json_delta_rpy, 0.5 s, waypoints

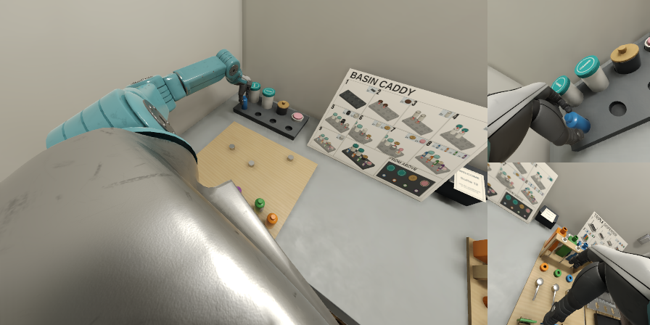R 461 -371 201, 1 0 -100, 100 0 1, 96, tips 15 -12 123, 21 106 124, 4 106 125. L 493 623 75, 1 -1 -100, -85 -52 0, 24, tips 15 -20 125, 15 -74 126, 6 -44 74. Base. Camera 106 59 538, 32 47 -82, 83 -56 0

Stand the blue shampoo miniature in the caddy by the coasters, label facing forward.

{"right": {"position": {"x": 0.1, "y": 0.0, "z": 0.2}}, "left": {"position": {"x": 1.1, "y": -0.1, "z": 0.6}, "rotation": {"roll": 0.3, "pitch": -0.6, "yaw": -21.8}, "grip": 0.26, "thumb": {"thumb_x": 0.1, "thumb_y": 0.6, "thumb_z": 0.0}, "index": {"index_x": 0.0, "index_y": -0.1, "index_z": 0.0}, "middle": {"middle_x": 0.0, "middle_y": -0.1, "middle_z": 0.0}}}
